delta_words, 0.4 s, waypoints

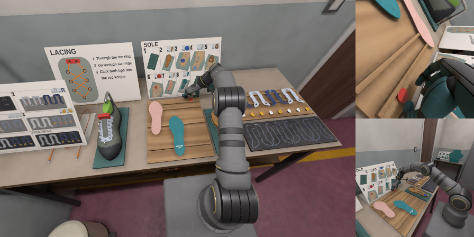R 73 620 604, -2 98 20, -99 0 -12, 18, tips 13 18 90, 14 61 91, 5 36 62. Base. Camera 647, 0 80 59, 100 0 0

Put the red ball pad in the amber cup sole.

R down 23 tipaway 0 close 1t500500500i500500500m500500500 B500500500
